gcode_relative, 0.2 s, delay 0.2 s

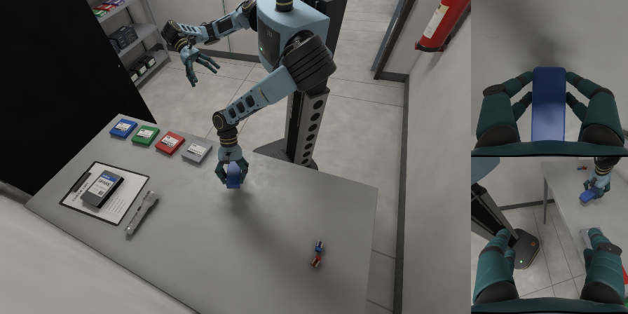R 390 -49 227, -33 70 -63, 87 49 9, 112, tips 19 -66 131, 19 66 131, -19 66 131, -19 -66 131. L 441 389 71, 17 44 -88, 92 -39 -2, 45, tips 19 30 131, 19 -31 131, -19 -31 131, -19 30 131. Camera 497 807 753, -11 -59 -80, -93 34 -12

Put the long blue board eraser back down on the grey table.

T1 G91 G1 X-0.1 Y-0.5 Z0.0
T2 G91 G1 X6.2 Y-10.3 Z-19.0 A0.0 B0.0 C2.3 S29.3
